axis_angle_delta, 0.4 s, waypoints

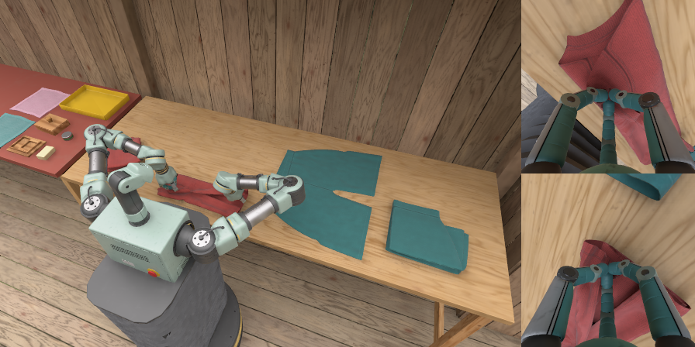R 443 -151 30, 44 -1 -90, -90 1 -44, 0, tips 0 -8 143, 8 3 143, -7 2 143. L 372 157 53, 17 0 -99, 99 0 17, 2, tips 0 10 144, 7 -4 143, -8 -4 143. Base. Camera -402 -613 1226, 62 26 -74, 35 -93 -3

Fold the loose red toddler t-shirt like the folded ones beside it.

right position: -0.5 0.0 -0.5; rotation: 0.01 -1.00 0.01 1.4; gripper: 2.0; thumb: 0.0 1.8 -1.2; index: -2.5 -1.3 -2.1; middle: 2.5 -1.3 -2.1
left position: -1.3 0.0 -1.3; rotation: 0.53 -0.85 0.00 0.4; gripper: 1.9; thumb: 0.0 -2.1 -1.4; index: -2.6 1.5 -2.2; middle: 2.6 1.4 -2.1
base: 0.0 0.0 0.0
